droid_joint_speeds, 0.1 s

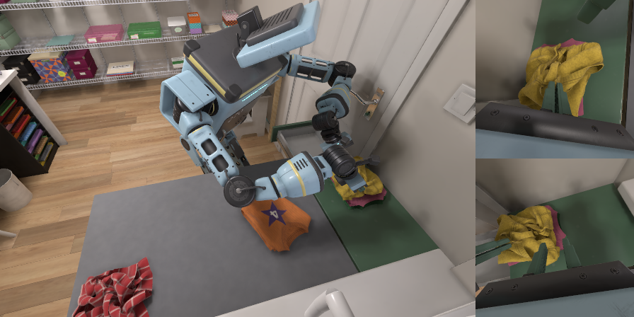R joints 92 19 -58 85 -121 68 4, 643 -2 912, 41 50 -76, 78 -63 0, 30. L joints 114 31 -99 113 40 -82 43, 569 110 877, 66 5 -75, -54 -67 -51, 3. Torso joints 384. Base. Camera 604 -647 1553, -43 53 -73, 78 63 0

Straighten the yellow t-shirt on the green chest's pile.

[-0.13, 0.43, 0.15, 0.52, 0.13, 0.07, 0.09, 0.72, 0.00, 0.00, 0.00, 0.00, 0.00, 0.00, 0.00, 1.00, 0.000, 0.000, 0.000, 0.00]
